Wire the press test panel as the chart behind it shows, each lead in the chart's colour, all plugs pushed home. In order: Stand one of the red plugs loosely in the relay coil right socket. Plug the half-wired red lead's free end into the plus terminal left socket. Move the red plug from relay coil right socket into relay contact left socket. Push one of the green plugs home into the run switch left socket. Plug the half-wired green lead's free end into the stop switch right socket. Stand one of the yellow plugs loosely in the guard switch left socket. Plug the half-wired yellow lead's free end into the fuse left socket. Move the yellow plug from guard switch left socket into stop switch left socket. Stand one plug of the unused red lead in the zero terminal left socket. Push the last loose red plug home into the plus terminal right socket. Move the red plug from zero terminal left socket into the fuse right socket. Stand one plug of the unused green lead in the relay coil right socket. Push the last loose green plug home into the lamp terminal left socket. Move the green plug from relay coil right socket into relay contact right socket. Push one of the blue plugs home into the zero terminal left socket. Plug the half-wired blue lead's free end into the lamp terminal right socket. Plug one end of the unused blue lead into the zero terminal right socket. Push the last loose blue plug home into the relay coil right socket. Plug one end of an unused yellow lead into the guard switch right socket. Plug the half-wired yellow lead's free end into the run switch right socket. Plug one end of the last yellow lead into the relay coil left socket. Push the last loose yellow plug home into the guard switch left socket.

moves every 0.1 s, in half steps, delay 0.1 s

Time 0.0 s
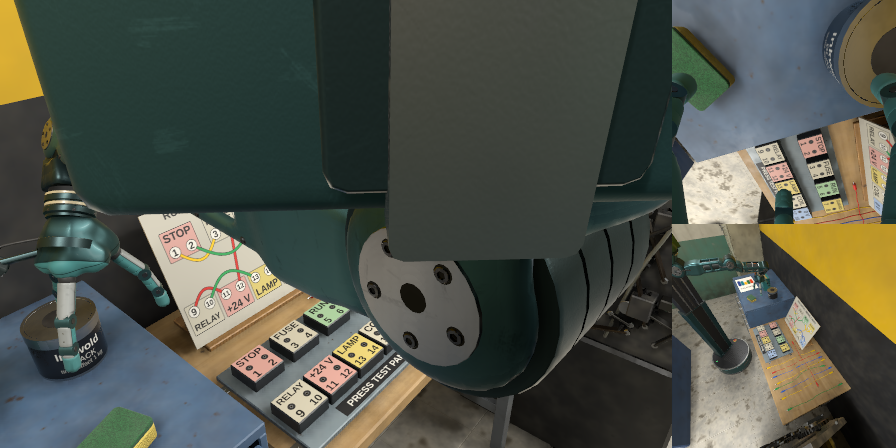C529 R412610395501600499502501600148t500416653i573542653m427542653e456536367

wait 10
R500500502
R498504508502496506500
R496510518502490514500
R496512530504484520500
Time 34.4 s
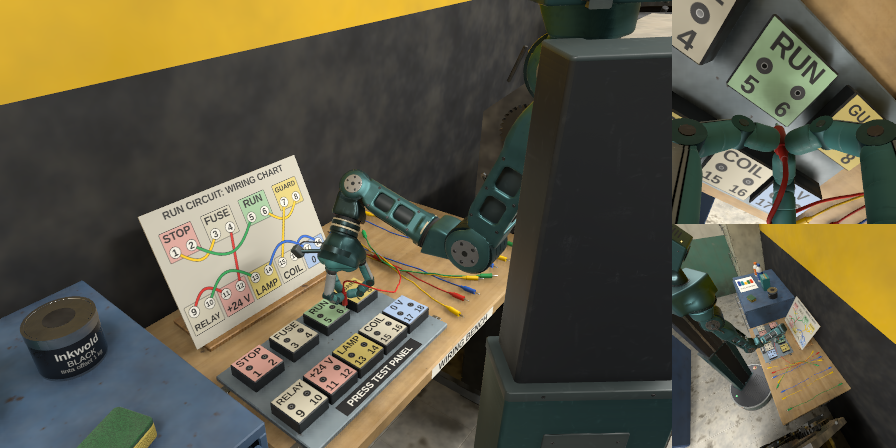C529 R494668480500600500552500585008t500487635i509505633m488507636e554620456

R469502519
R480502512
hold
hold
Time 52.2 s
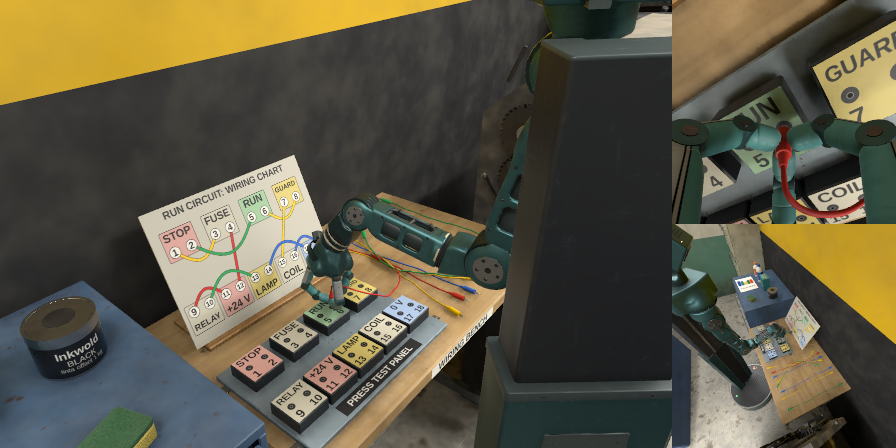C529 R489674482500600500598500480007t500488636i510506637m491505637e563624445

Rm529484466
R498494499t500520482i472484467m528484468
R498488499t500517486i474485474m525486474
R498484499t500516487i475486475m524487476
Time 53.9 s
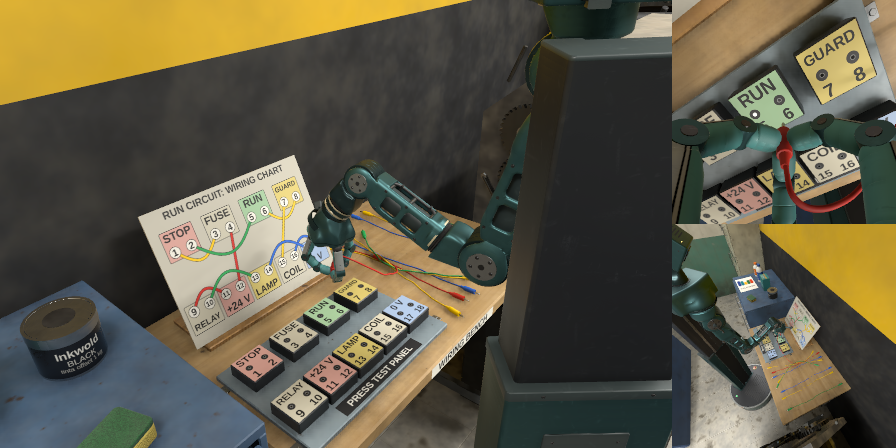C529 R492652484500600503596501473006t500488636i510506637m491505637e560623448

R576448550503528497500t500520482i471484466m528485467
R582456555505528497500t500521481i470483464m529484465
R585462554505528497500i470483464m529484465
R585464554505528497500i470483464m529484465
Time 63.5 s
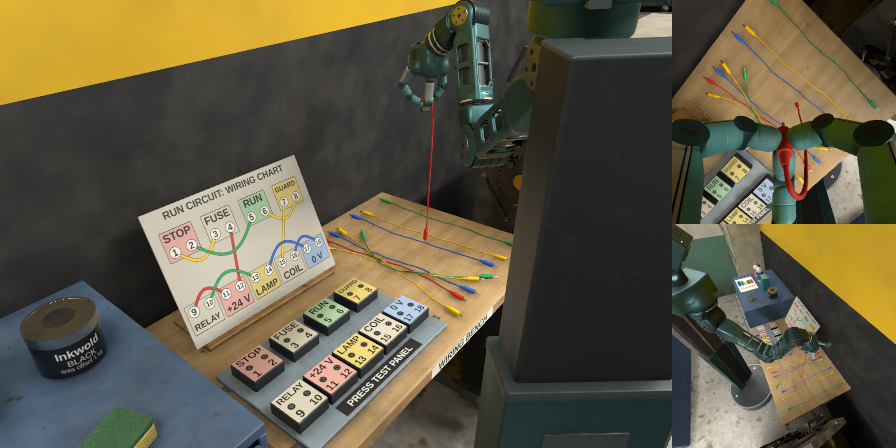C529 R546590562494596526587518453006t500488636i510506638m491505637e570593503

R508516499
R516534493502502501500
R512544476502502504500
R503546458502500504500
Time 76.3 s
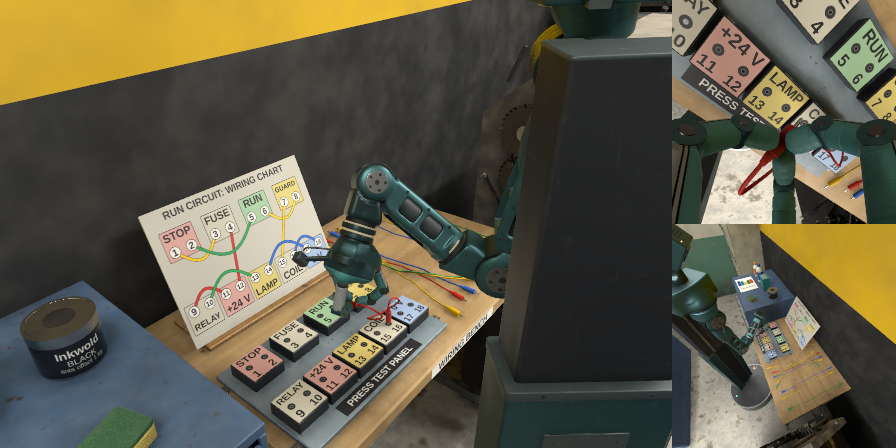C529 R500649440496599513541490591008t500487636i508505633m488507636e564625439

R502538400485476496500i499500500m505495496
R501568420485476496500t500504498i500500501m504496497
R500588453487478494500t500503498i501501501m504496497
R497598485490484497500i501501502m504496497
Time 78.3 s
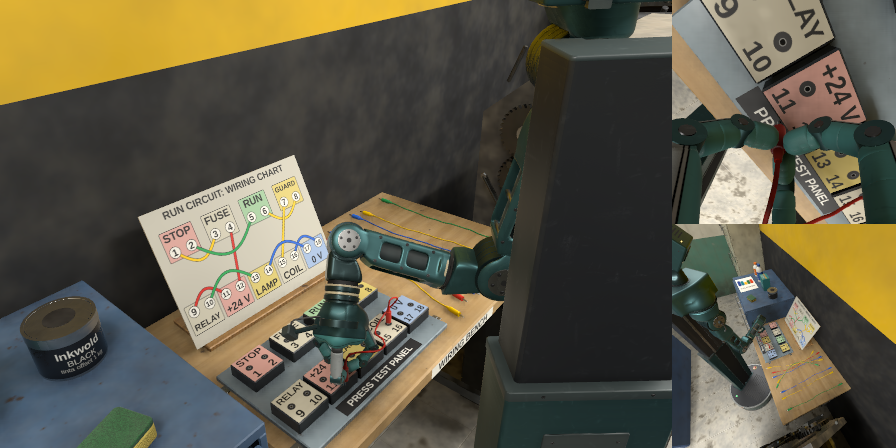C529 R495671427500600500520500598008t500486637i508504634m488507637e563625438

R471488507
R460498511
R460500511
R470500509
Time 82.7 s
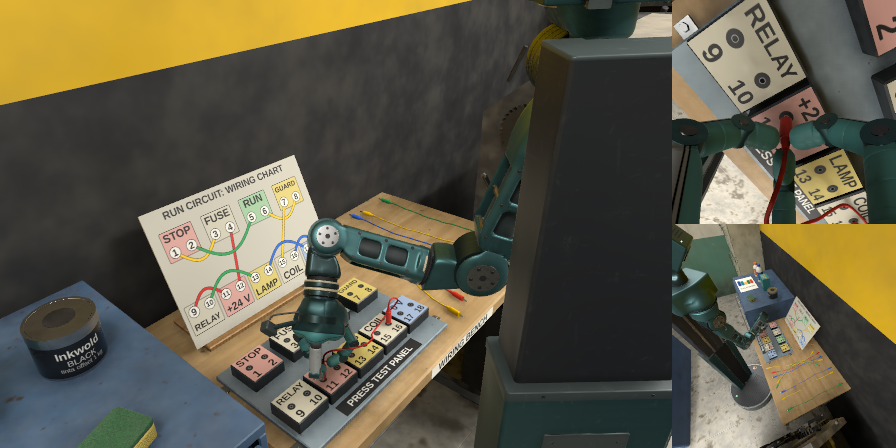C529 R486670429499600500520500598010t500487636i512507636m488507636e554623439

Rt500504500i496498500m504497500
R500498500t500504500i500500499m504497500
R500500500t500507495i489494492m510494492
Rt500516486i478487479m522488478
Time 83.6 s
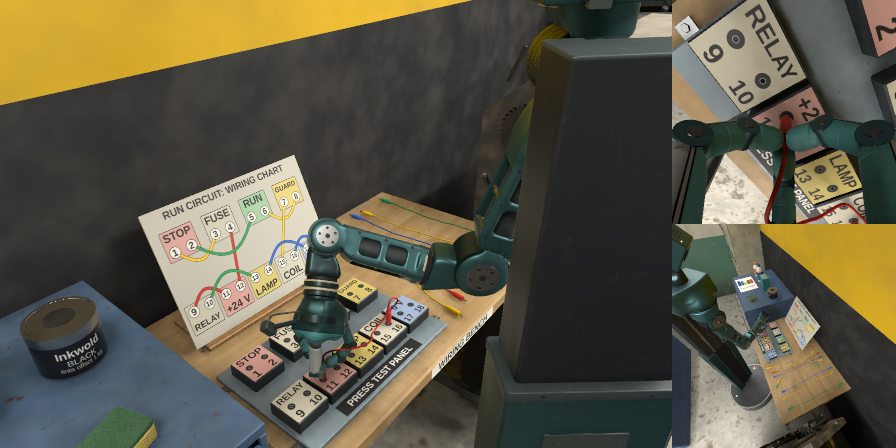C529 R485670429499600500520500598005t500490637i510506636m490505638e554622439

R502518501t500524477i471483466m530483463
R502520501i470483466
R502522501
R502522501
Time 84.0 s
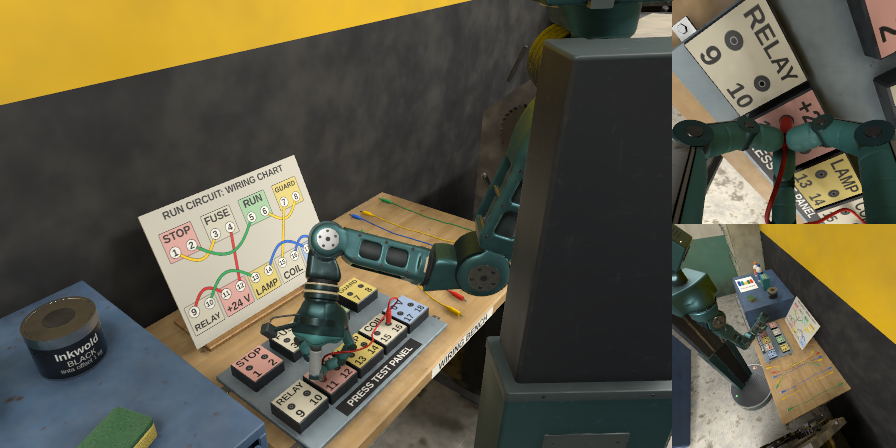C529 R485671429499600500519500598005t500490637i510506636m490506638e554623439

R502526501
R502528501
hold
hold
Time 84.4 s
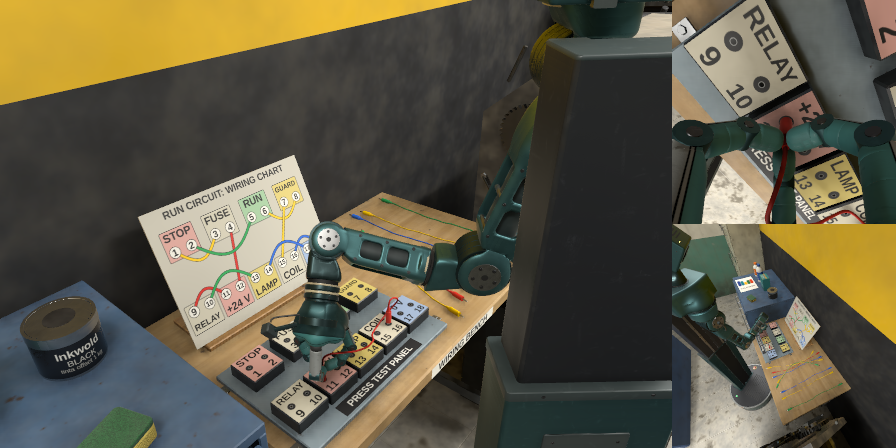C529 R485671429498600500519500598005t500490637i510506636m490506637e554622439

R502514501501500498500t500522479i471483469m529483466
R503500500500500500500t500511488i482490482m518490480
R501496498t500494498i501501496m499501494
R500488500t500485500i512507500m488507499
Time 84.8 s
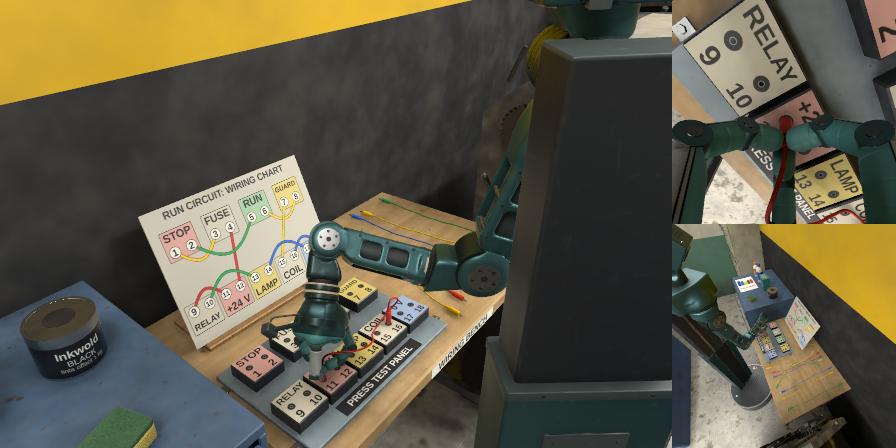C529 R485671429498600500520500598004t500491635i509505635m491505636e555623439

R501464498500500503500t500482502i514508501m486508500
R503444500502504501500t500489502
R505420504500520500500t500497500i504503501m495503501
R508406512498540499500
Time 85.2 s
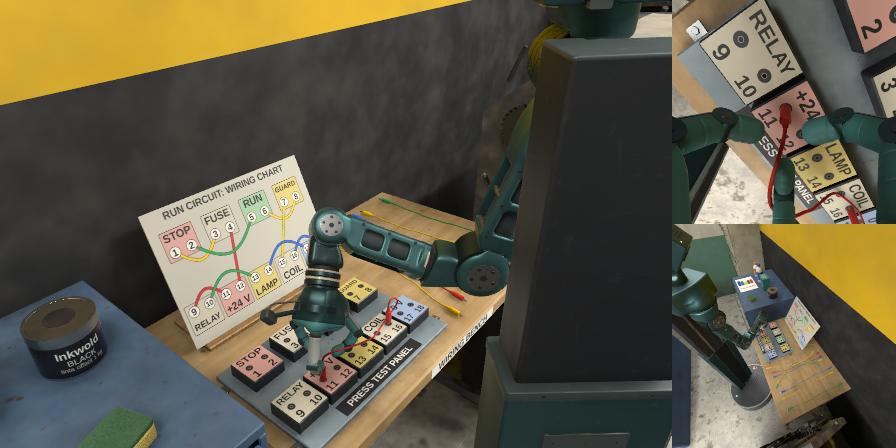C529 R486659429497600500526500597035t500474637i522513636m478513636e554623439

R535420539498558499500
R564446571500570497500
R581474587500576497500
R587492592500576497500
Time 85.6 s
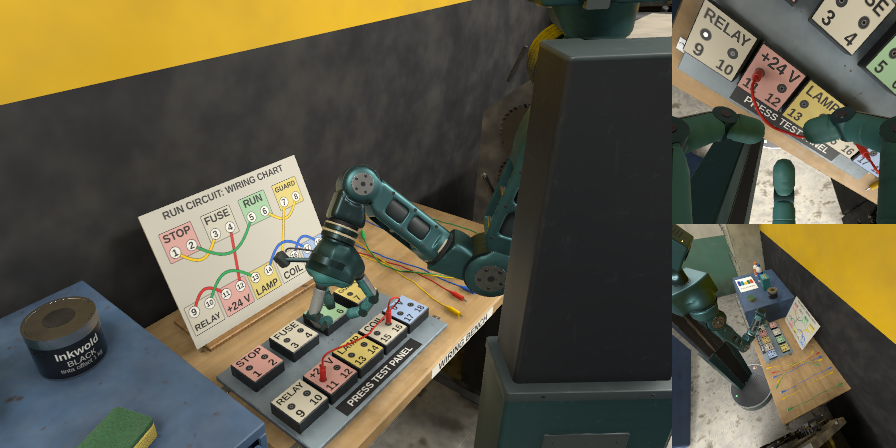C529 R497646442498600500569501573035t500474636i522513636m478513636e564625441

R587500595501576498500
R583506594501576498500
R572520583501572498500
R560536565500564497500
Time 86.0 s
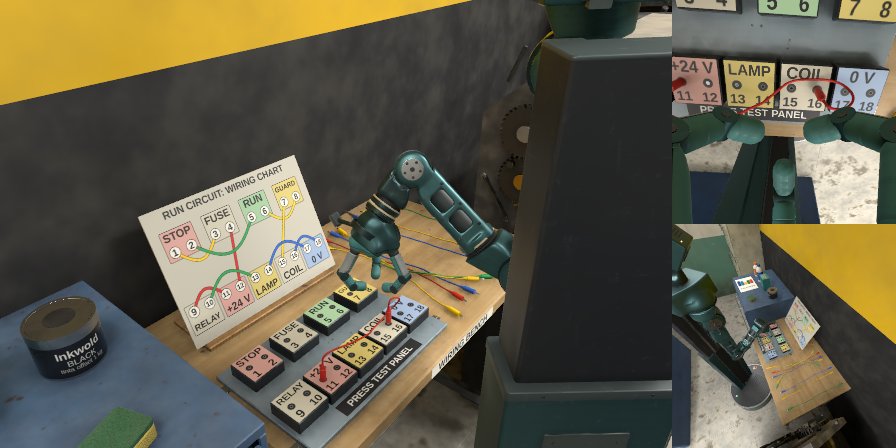C529 R514648462499600500597501525035t500474636i522513636m478513636e579626436

R536546538503550497500
R514548514503534497500
R503532503501518498500
hold
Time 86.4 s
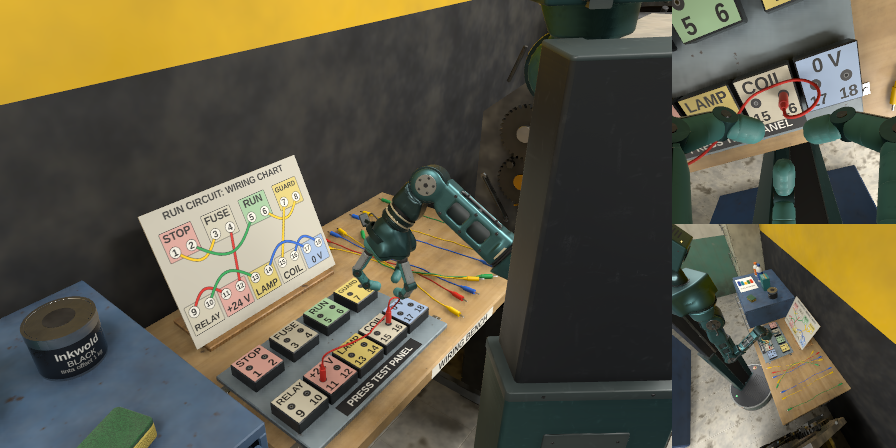C529 R519656467500600500600500498035t500474636i522513636m478513636e585625431

hold
hold
R500524500
R498548499
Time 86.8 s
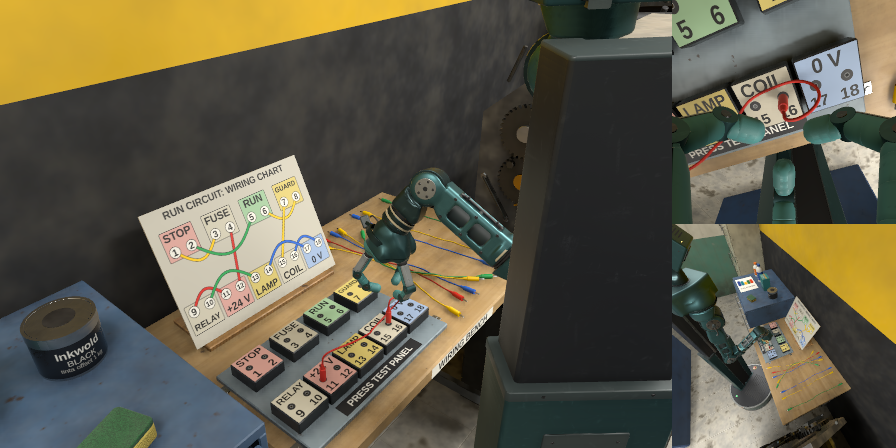C529 R519658467500600500600500497035t500474636i522513636m478513636e586625431

R498562499
R499564502t500503500i498499500m502499500
R499554502t500505500i496498500m504498500
R500540500t500505500i496498500
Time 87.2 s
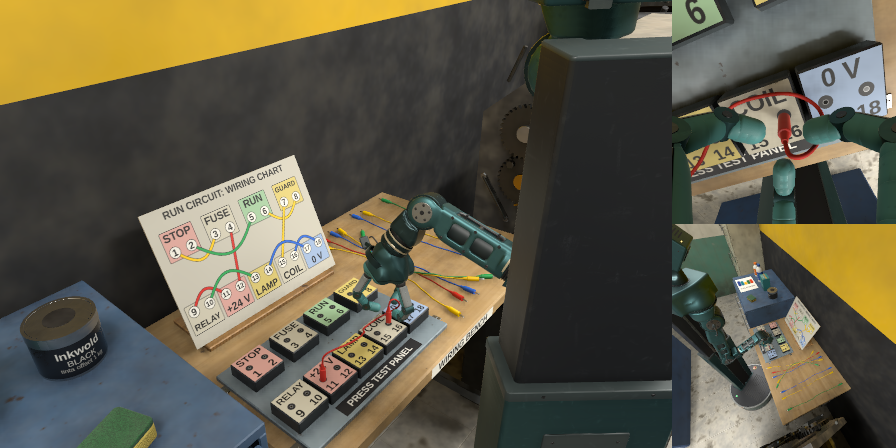C529 R519671467501600500600499497031t500477636i521512636m479512636e589625429

R500524500t500504500i496498500m504498500
R500510500t500503500i496498500m504498500
Rt500501500i499499500m502499500
Rt500505496i492495495m508495495
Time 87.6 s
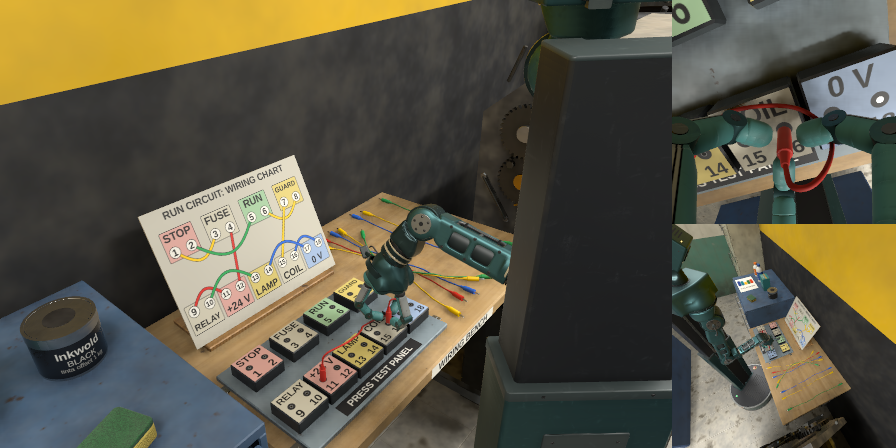C529 R519675467500600500600500498022t500481637i517510636m483510636e590625428

Rt500501500i498499500m502499500
Rt500503501i497498501m503498501
Rt500502502i498499502m502499502
Rt500504501i497498501m503498501
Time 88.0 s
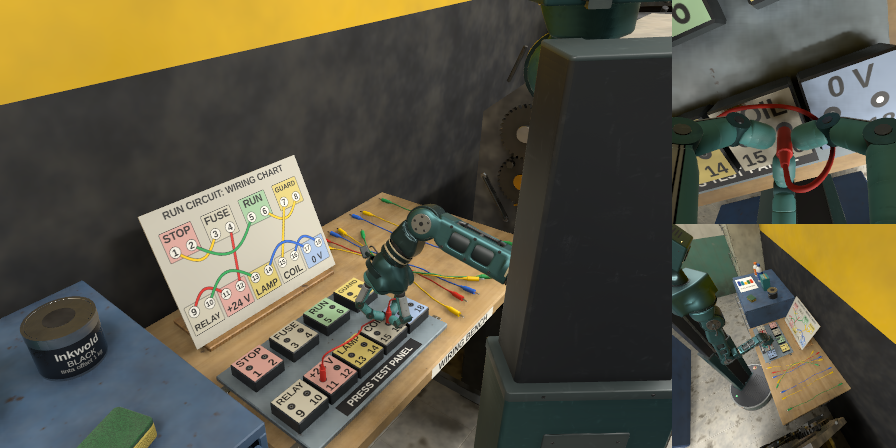C529 R519675467500600500600500498014t500484636i513508636m487508636e590625428

Rt500504500i496498500m504498500
Rt500505500i501500500m504498500
Rt500505497i493496496m506496496
Rt500514489i482489484m517490484
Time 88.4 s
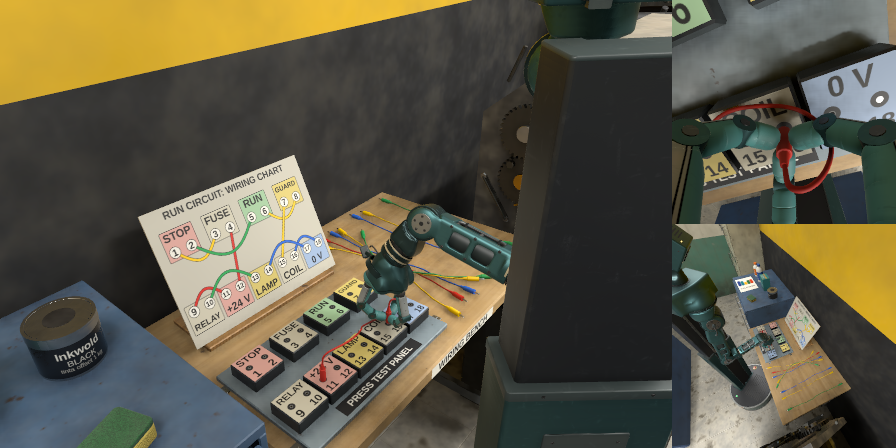C529 R519674467500600500600500497009t500488637i512507637m490506637e590625428

Rt500518484i476486477m523487477
R500496500t500517486i477487478m522487478
R498490499
R498484499t500517486
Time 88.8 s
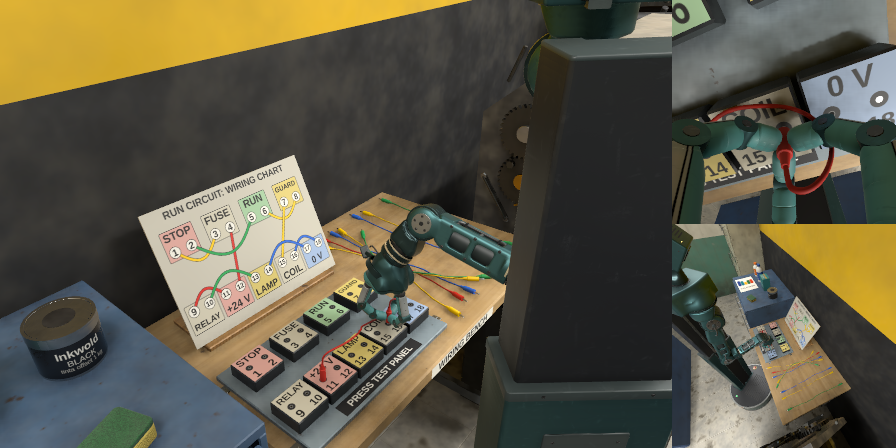C529 R519674467501600500600499497007t500489636i511506636m490506636e590625429

R500480500t500520483i474485474m525486474
R500480500t500521481i472484470m527485470
R500482500t500519484i475486475m524486475
R500488500t500518486i476486478m523487478
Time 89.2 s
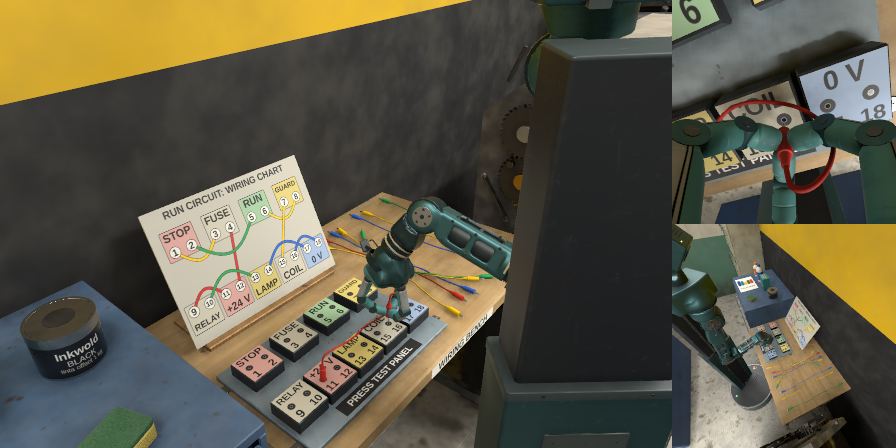C529 R519670467500600501600500498007t500489636i511506637m490506636e589625429

R500496500
Rt500518485i476486477
hold
R500496500
R500474500
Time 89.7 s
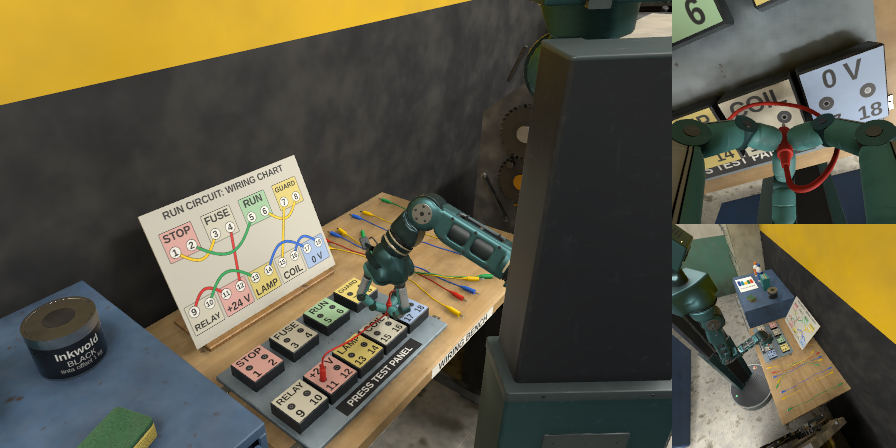C529 R519669467500600500600500498006t500489637i511506637m490506637e589625429

R498448499499498502500
R489426494500492500500
R475416487500488500500t500519484i475485475m524486475
R445434470500484500500t500521481i473484471m526485471
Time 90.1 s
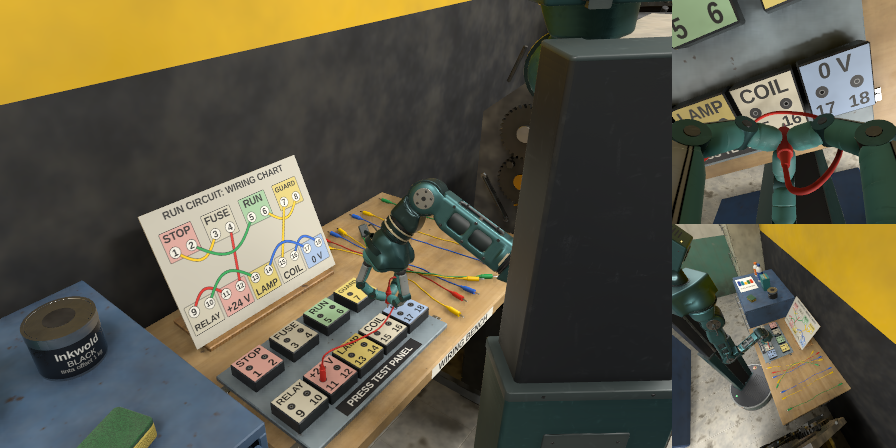C529 R517656466500600501600500501006t500489637i511506637m490506637e583626433

R419462454498482499500t500523479i471483467m528484467
R404484447498482499500
R401494444500482500500t500520483i474485473m525485474
R401498444499482502500t500521481i473484471m526485471
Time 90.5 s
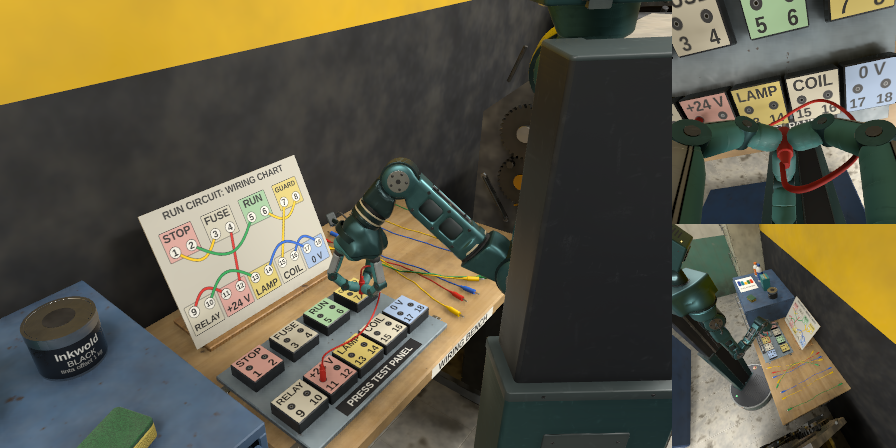C529 R499649456500600500599500515006t500489637i511506637m490506637e568625440

R402500443499482502500t500523479i471483467m528484467
R409500438499482502500t500524477i470483464m529483465
R418500430499482502500
R439500414499482502500
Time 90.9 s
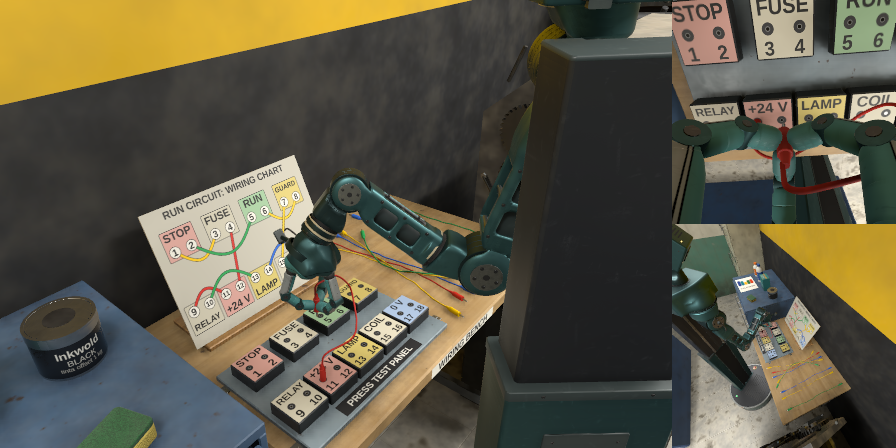C529 R481649444500600500596499527006t500489637i511506637m490506637e555623440

R465502398499482502500i470483465
R486512395499482502500
R496528401499484502500t500523479i471483467m528484468
R499558432499484502500t500520482i474485473m525485473
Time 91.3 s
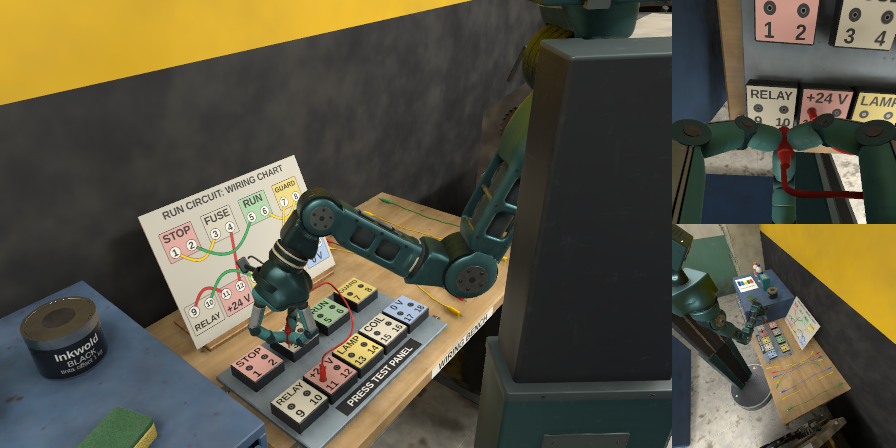C529 R472651420500600500591500541006t500489637i511506637m490506637e548620433

R500584469499486502500t500521481i473484471m526485471
R501582493499492502500t500523479i471483467m528484467
R502562501t500524477i470483464m529483465
R502532501
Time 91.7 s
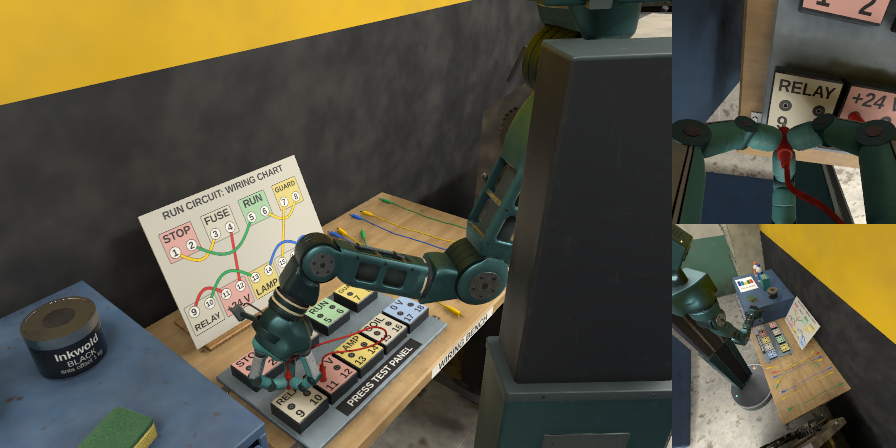C529 R472665413500600500588500548006t500489637i510506637m490506637e551621432

Rt500521481i472484470m527485471
Rt500519484i476486476m524486476
Rt500518485i476486477m523487477
hold
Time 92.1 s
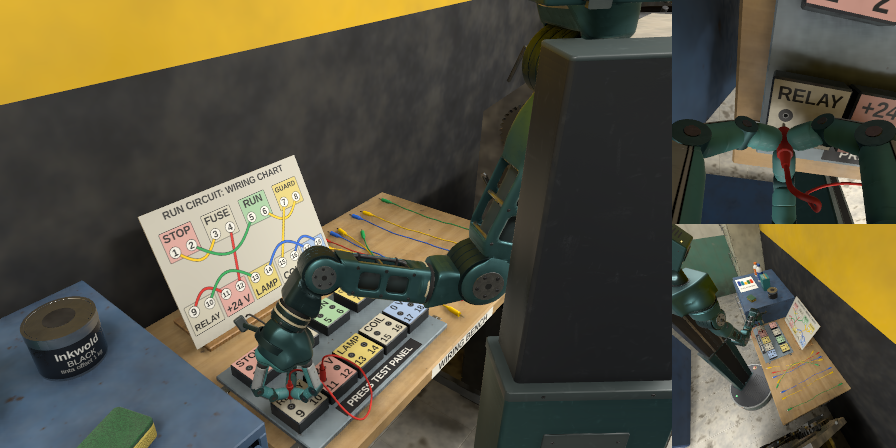C529 R472669413500600500588500548006t500489637i510506637m490506637e552622432

hold
hold
R500500500
hold
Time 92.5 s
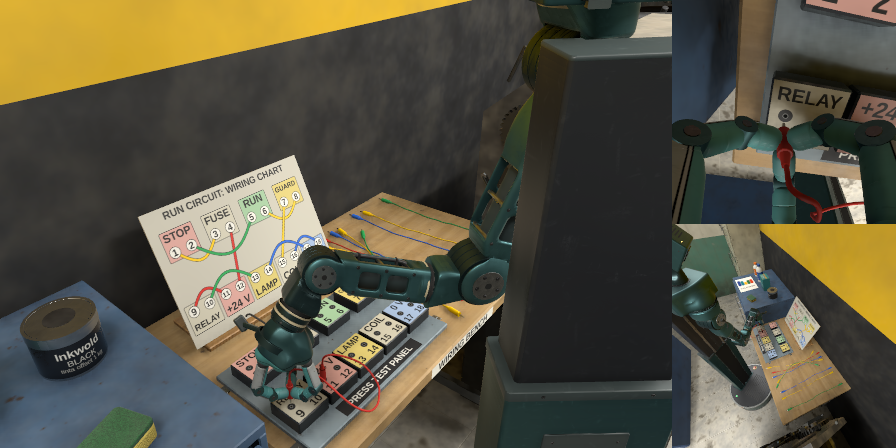C529 R472669413500600500588500548006t500489637i510506637m490506637e552622432

hold
hold
R496506505
R494512508
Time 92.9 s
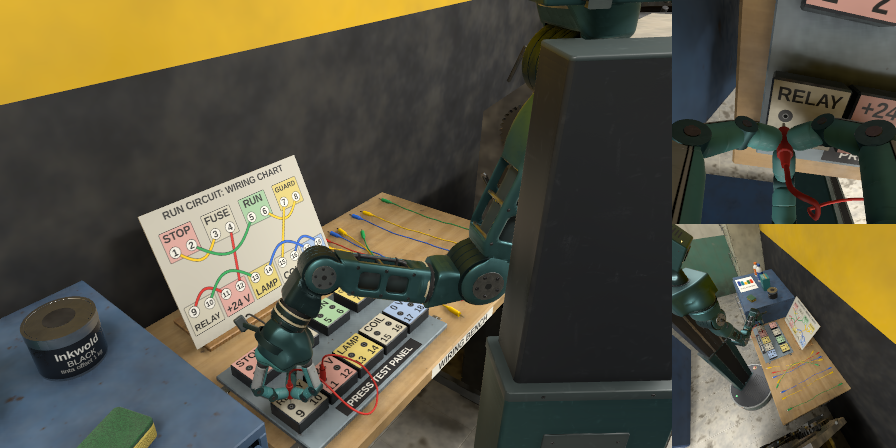C529 R471670414500600500588500548006t500489637i510506637m490506637e552622432

R498512506
R503510500
R504508498
R503508500
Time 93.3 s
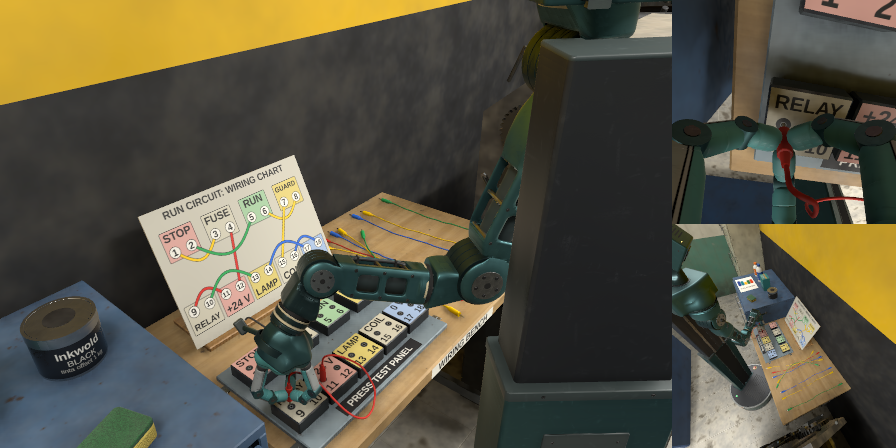C529 R471672414500600500588500548006t500489637i510506637m490506637e552622433

R500508500
R500508500
Rt500520482i474485473m525485473
Rt500522480i472484469m527484469
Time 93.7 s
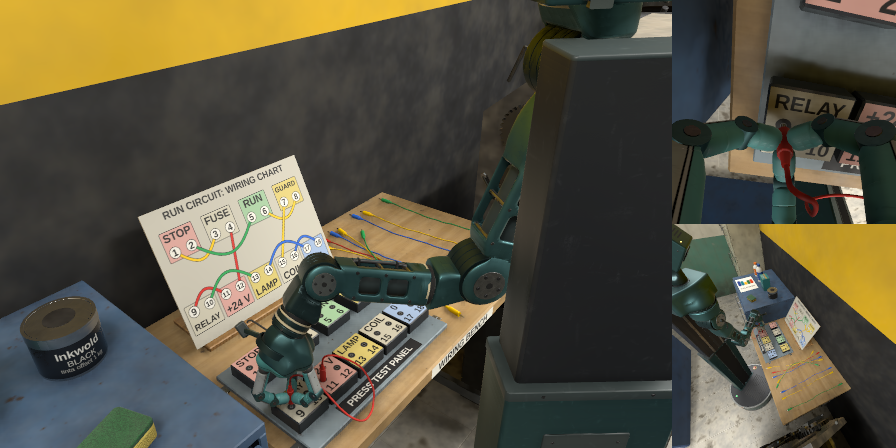C529 R472673414500600500588500548006t500489637i510506637m490506637e552622433

Rt500524477i470483464m529483465
Ri470483465
R499504502
R499508502
R499512502
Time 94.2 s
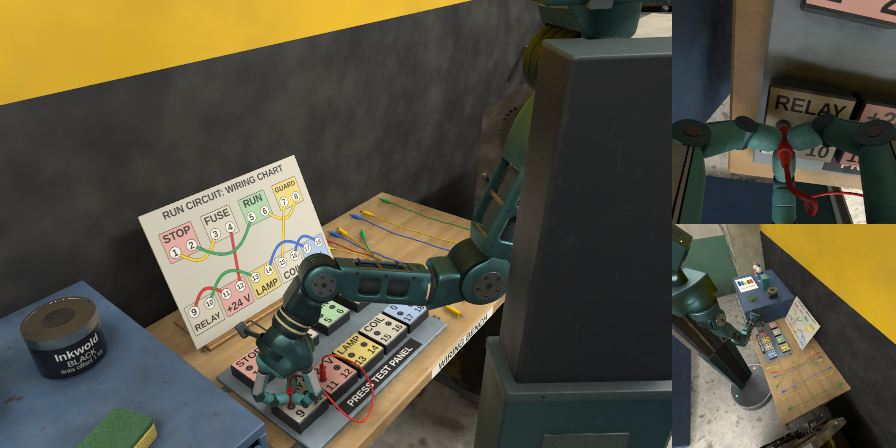C529 R472674414500600500588500548006t500489637i510506637m490506637e552622433

R499514502
R499514502
R499516502
R499520502
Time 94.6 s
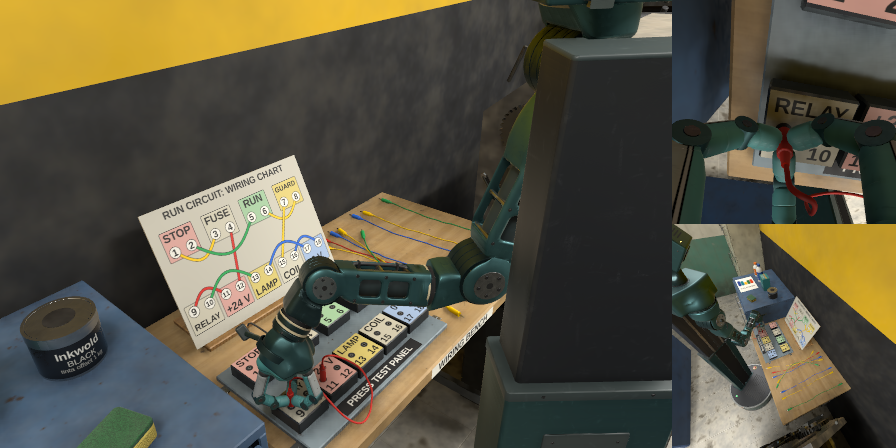C529 R472675414499600500588501548006t500489637i511506637m490506636e552622433

R499524502
R499522502
hold
hold
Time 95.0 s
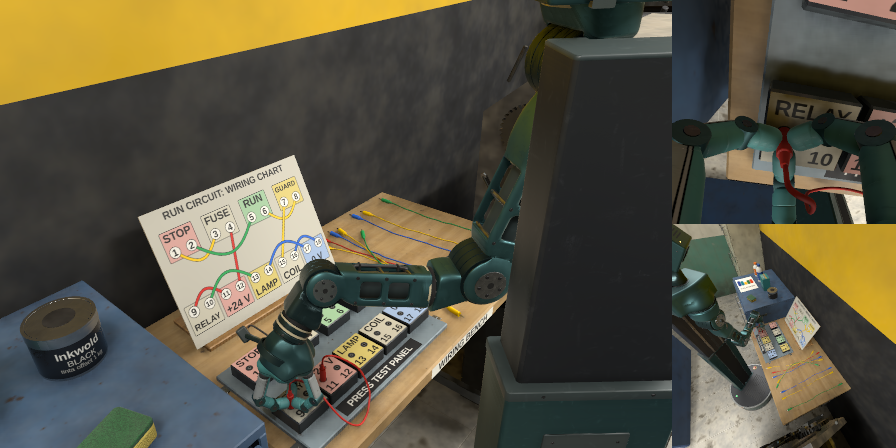C529 R472676414499600500588501548007t500489637i511506637m490506636e552622433

R499510502500500500500t500519484i475486476m524486476
R499502502t500507495i490494493m510494493
R499498502t500499500i499500500m501500500
R499490502i501500500m499500500
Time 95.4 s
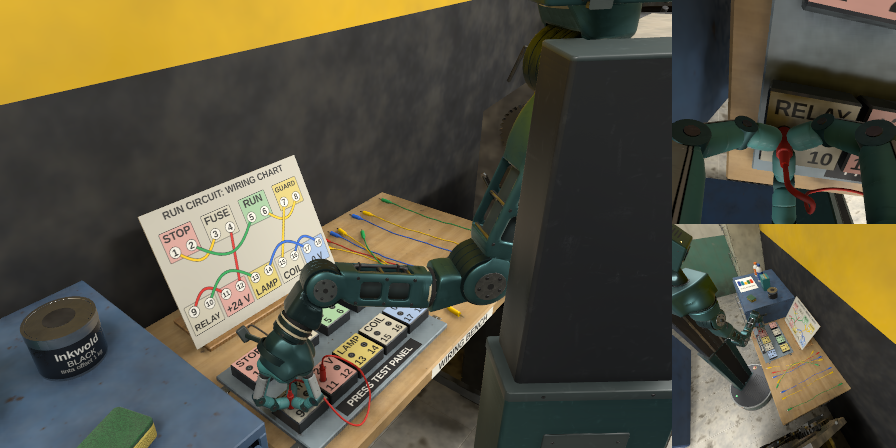C529 R471676414499600500588501548007t500488637i511506637m490506637e553622433

R499468502499498502500t500498500i502501500m499501500
R499442502t500498499i502501499m498501499
R502416501503504497500t500495499i504503499m496503499
R509400508505510494500t500498500i502501500m498501500
